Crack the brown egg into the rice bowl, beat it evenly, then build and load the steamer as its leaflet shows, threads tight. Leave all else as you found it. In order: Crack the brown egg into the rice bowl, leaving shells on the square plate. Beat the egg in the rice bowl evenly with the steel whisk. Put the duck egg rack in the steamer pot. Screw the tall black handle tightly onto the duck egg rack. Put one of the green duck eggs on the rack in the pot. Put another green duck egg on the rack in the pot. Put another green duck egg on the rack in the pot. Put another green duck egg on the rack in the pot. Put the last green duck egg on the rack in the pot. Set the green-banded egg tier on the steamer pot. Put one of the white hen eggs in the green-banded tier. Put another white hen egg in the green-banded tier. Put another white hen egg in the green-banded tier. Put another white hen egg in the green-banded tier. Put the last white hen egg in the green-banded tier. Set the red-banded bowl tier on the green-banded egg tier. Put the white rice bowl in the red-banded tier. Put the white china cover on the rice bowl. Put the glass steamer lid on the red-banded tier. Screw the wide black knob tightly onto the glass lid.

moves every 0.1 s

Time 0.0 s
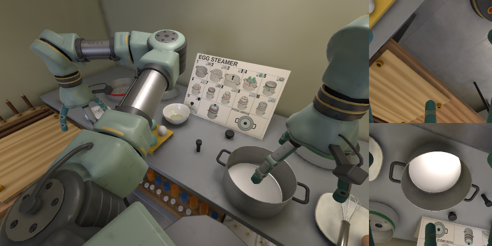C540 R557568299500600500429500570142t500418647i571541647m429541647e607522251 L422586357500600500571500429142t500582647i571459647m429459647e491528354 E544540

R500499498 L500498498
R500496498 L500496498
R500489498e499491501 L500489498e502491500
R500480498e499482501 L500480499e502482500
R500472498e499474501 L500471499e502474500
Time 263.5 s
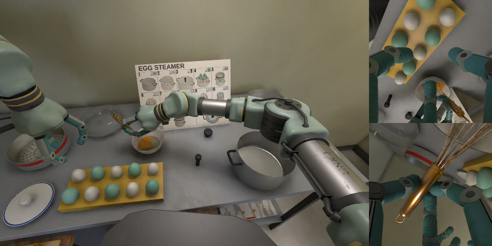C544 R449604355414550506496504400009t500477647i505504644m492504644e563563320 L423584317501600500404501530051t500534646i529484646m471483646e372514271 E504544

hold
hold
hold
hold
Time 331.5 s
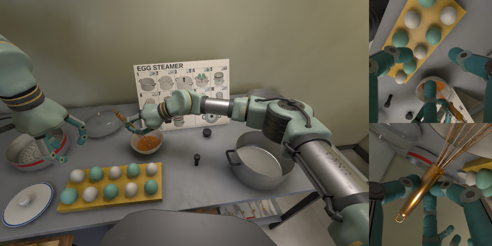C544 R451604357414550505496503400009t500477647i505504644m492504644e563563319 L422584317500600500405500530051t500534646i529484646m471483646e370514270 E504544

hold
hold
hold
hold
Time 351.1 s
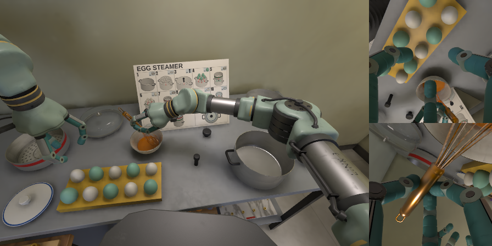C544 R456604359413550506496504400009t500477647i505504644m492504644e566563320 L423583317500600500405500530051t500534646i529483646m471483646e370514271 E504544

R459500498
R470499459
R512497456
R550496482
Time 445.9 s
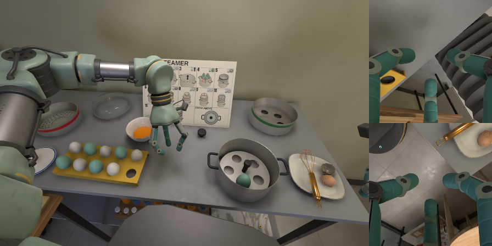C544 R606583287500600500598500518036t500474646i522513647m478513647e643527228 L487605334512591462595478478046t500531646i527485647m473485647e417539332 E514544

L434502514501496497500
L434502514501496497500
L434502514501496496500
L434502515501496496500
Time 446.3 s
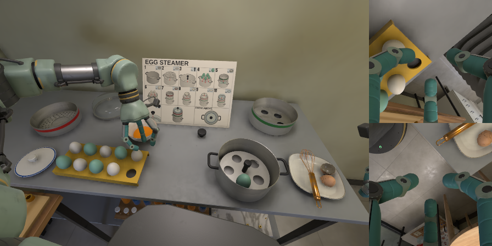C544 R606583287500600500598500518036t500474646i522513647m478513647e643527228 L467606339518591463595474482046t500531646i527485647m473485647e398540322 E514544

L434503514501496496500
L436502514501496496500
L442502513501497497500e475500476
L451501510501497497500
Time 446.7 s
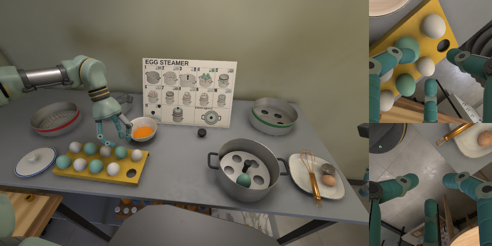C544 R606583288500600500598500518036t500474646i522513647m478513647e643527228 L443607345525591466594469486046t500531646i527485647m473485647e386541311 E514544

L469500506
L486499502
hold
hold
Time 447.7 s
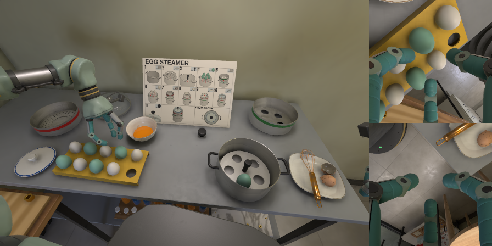C544 R606583288500600500598500518036t500474646i522513647m478513647e643527228 L437607347526590466594468487046t500531646i527485647m473485647e383541308 E514544

hold
hold
hold
L502512498t500504500i504497500m496497500
L504524498
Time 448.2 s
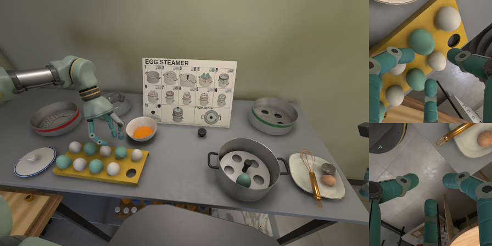C544 R606583288500600500598500518036t500474646i522513647m478513647e643527228 L437607347526591466594468487047t500532646i527485647m472484647e383541309 E514544

L505534496
L505533495
L504529494
L503523494
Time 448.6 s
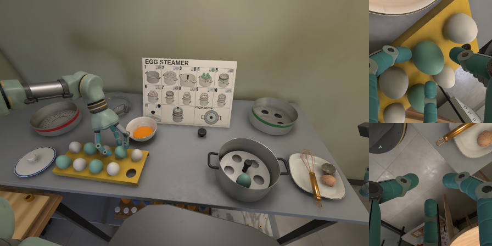C544 R606583288500600500598500518036t500474646i522513647m478513647e643527228 L439621345526590466594468487055t500535646i531482647m469482647e384546310 E514544

L502513496
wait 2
L500499499
hold
Lt500497500i496502500m504502500
Lt500496500i496503500m504503500
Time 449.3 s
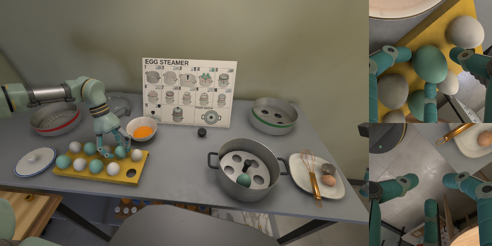C544 R606583288500600500598500518036t500474646i522513647m478513647e643527228 L440623345526590466594468487054t500535646i530482647m470482647e384548310 E514544

Lt500496500i496503500m504503500
Lt500496500i496503500m504503500
Lt500496500i496502500m504502500
Lt500496500i496502500m504502500
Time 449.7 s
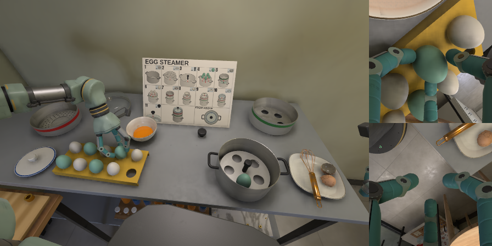C544 R606583288500600500598500518036t500474646i522513647m478513647e643527228 L440623345526590466594468487042t500529646i525486647m475486647e384548310 E514544

Lt500496500i495502500m505502500
Lt500496501i500500499m501500500
Lt500499500i497501499m502501499
Lt500497498i493504497m507504497
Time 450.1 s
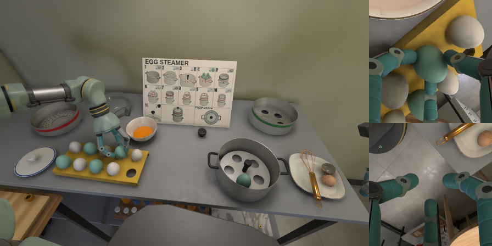C544 R606583288500600500598500518036t500474646i522513647m478513647e643527228 L440623345526590466594468487039t500527647i525486647m476486647e384548310 E514544

Lt500494497i488507496m511507496
Lt500492497i488507495m512507495
hold
hold
L500487499
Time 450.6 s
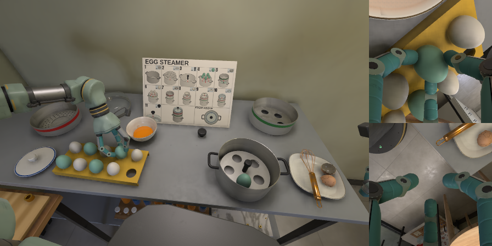C544 R606583288500600500598500518036t500474646i522513647m478513647e643527228 L440623345526590466594468487037t500527646i523487646m477487646e384548310 E514544

L501475499
L509459497
L520452495500499500500
L538457491500498500500
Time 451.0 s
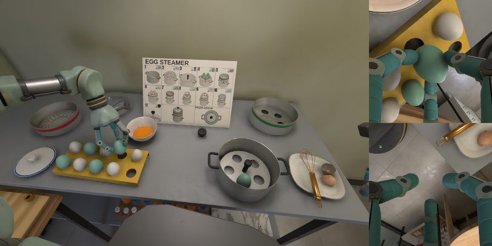C544 R606583288500600500598500518036t500474646i522513647m478513647e643527228 L441615344526591466594468487037t500526646i523487646m477487646e384544309 E514544

L551469488
L561483486500497500500e525491523
L565490486500497500500
L566492485500496500500
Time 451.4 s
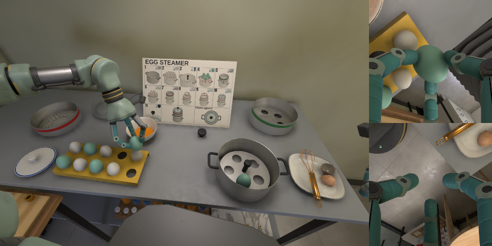C544 R606583288500600500598500518036t500474646i522513647m478513647e643527228 L462605340527591468595469491037t500526646i523487646m477487646e391541316 E514544

L566493484500496500500
L565492484500496500500
L565493485500496499500
L565492485500497499500
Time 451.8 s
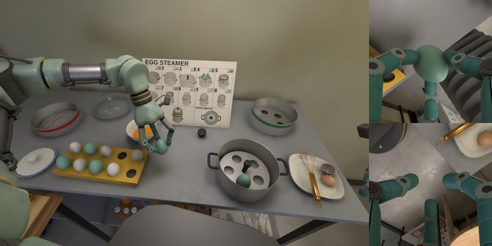C544 R606583288500600500598500518036t500474646i522513647m478513647e643527228 L485603335528591469595469495037t500526646i523487646m477487646e404540325 E514544

L565493485500497499500
L565493485500497499500e552497522
L565493486500496500500
L565492486500496499500
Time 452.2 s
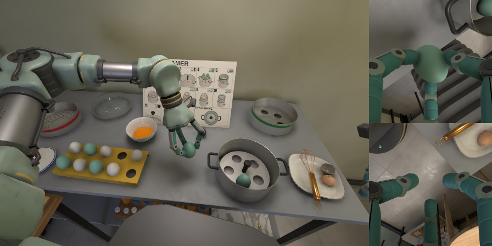C544 R605583287500600500598500518036t500474646i522513647m478513647e643527228 L508601330529591469595469498037t500526646i523487646m477487646e422539333 E514544

L565493485500496499500
L564494485500496499500
L564495485500496500500
L564496485
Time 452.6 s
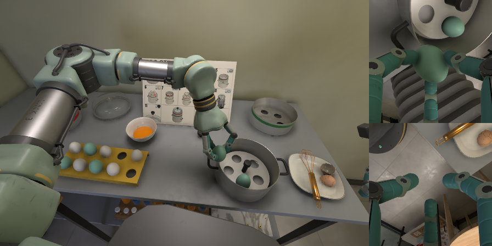C544 R605583287500600500598500518036t500474646i522513647m478513647e643527228 L531599325530591471595469503037t500526646i523487646m477487646e442539337 E514544

L565498485501497499500
L565499485501496499500
L563499486501496499500
L554503487500497499500
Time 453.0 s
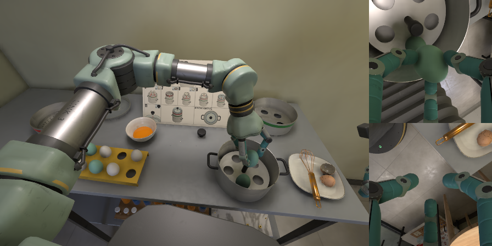C544 R605583287500600500598500518036t500474646i522513647m478513647e643527228 L554599320532591472595469507037t500526646i523487646m477487646e465539336 E514544

L541507490500498499500
L523507493
L509503497
hold
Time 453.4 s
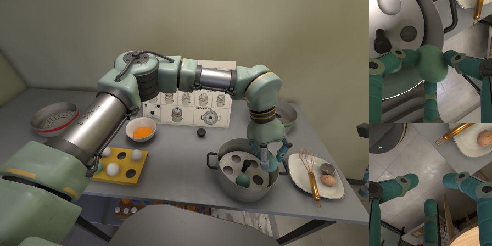C544 R605583288500600500598500518036t500474646i522513647m478513647e642527228 L565601318532591473595469508037t500526646i523487646m477487646e475541334 E514544

hold
hold
hold
hold
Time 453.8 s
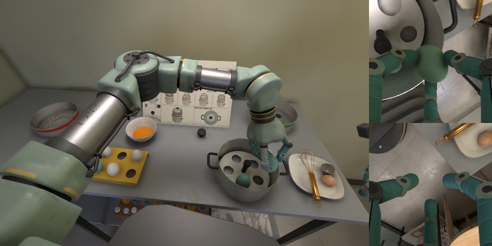C544 R605583287500600500598500518036t500474646i522513647m478513647e643527228 L565601318533590473595468508037t500526646i523487646m477487646e475541334 E514544

hold
L498499499
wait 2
L499503500501502498500
L499508500501505495500
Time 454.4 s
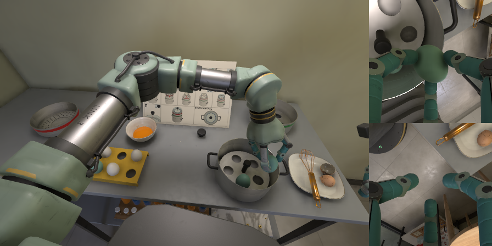C544 R605583287500600500598500518036t500474646i522513647m478513647e642527228 L565601318533590473594468508037t500526646i523487646m477487646e475542334 E514544

L500513501501507493500
L500514501501507492500
L500519500501506494500
L499524499
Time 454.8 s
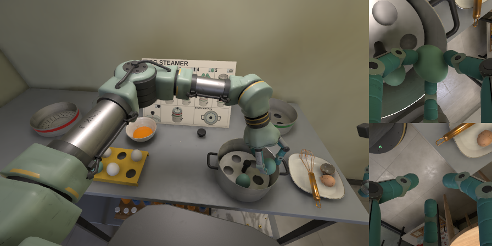C544 R605583288500600500598500518036t500474646i522513647m478513647e642527228 L566607318538588471592460500037t500526646i523487646m477487646e473548335 E514544

L499529499
L499528499t500492497i489505496m510506496
L499524499
L497520498
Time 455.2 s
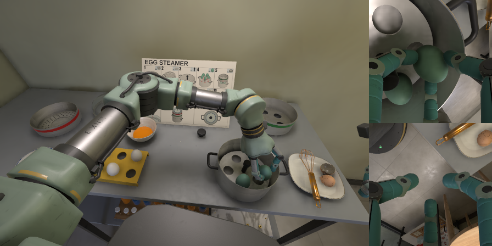C544 R605583287500600500598500518036t500474646i522513647m478513647e642527228 L566617318538588471591460499037t500526646i523487646m477487646e473555335 E514544

L496515498
L496511497
L496506498
hold
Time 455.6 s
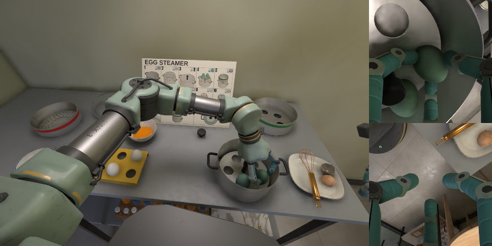C544 R605583287500600500598500518036t500474646i522513647m478513647e643527228 L565622318538588471591460499037t500526646i523487646m477487646e473558335 E514544

hold
L499498499
hold
Lt500494498i492504497m508504497
Lt500498499i497501499m503501499
Lt500501500i501500500m499500500
Lt500502500i502499500m498499500
Lt500503500i502499500m498499500
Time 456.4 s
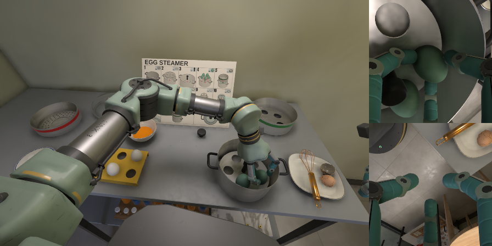C544 R605583287500600500598500518036t500474646i522513647m478513647e642527228 L565622318538588471591460499039t500527646i524486647m476486647e473558335 E514544

hold
Lt500501500
hold
L498498500
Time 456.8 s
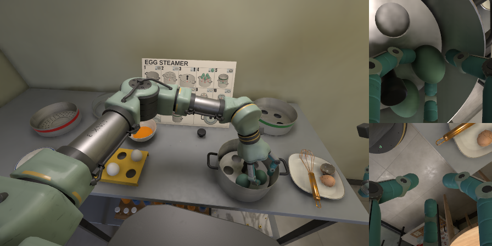C544 R605583287500600500598500518036t500474646i522513647m478513647e642527228 L565622318538588471591460499044t500530646i526485647m474485647e473558335 E514544

L496492503
L494483507
L492471511
L491462511i501500500m499500500
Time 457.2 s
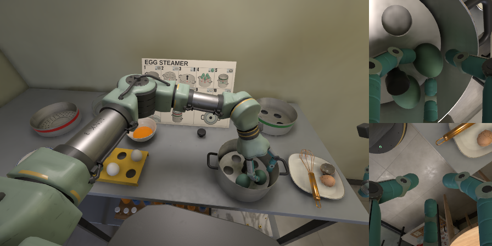C544 R605583287500600500598500518036t500474646i522513647m478513647e642527228 L564619319538588471591460499043t500530646i526485647m474485647e471555336 E514544

L486455510501500500500t500501500i501499500m499499500
L477454507502501500500
L460467508504501500500
L445483510505501500500t500501501
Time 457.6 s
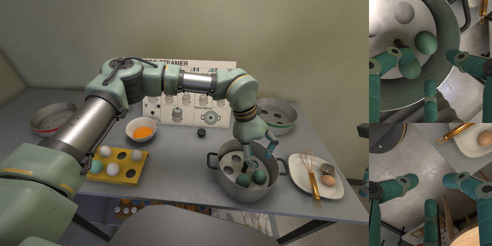C544 R605583287500600500598500518036t500474646i522513647m478513647e642527228 L557603323538588473591459497046t500530646i527484647m473485647e463545337 E514544

L434496512506501501500
L430500513507501501500
L430501512507501501500
L431501510507501501500
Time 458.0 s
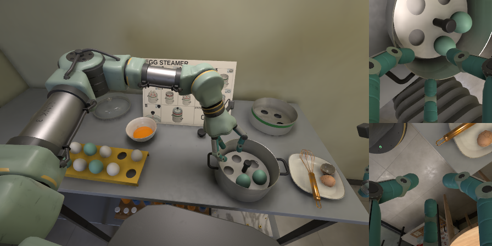C544 R605583287500600500598500518036t500474646i522513647m478513647e643527228 L534603328538590480591460493046t500531647i527484647m473484647e441542338 E514544

L431501507507501501500
L431501505508501501500e436492483
L430502504508501501500e437495479
L430502504507501501500e436495474
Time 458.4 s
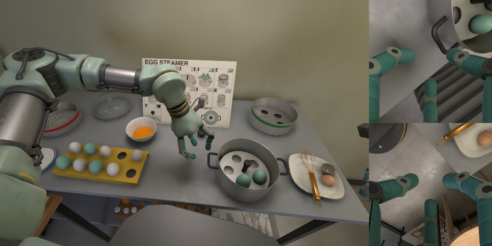C544 R605583287500600500598500518036t500474646i522513647m478513647e643527228 L510603331537592488592462488046t500531647i527484647m473484647e418539332 E514544

L430502503507501500500
L430502502507501500500
L430502499508501501500
L430502497508501501500
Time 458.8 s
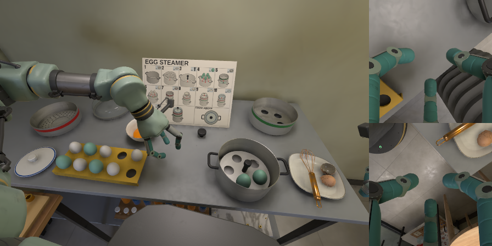C544 R606583288500600500598500518036t500474646i522513647m478513647e643527228 L486604333537593496591463484046t500531647i527484647m473484647e396539320 E514544

L431502496508501501500
L431502495507501500500
L431502494507501500500
L431502492508501500500
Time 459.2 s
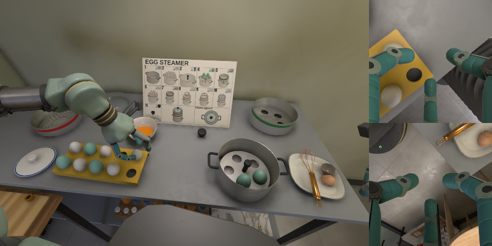C544 R606583288500600500598500518036t500474646i522513647m478513647e643527228 L462605332537593504591464480046t500531647i527484647m473484647e376544300 E514544

L431502490508501501500
L431502488508501501500
L432502486508501500500
L433502486508501500500
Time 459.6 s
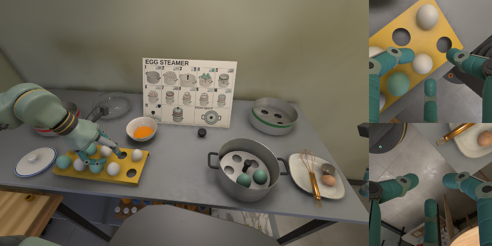C544 R606583288500600500598500518036t500474646i522513647m478513647e643527228 L438606329537592513591466475046t500531647i527484647m473484647e363551275 E514544

L440502486507501500500e487520435
L449502488505501500500e493517449
L468500492503501500500
L485500496
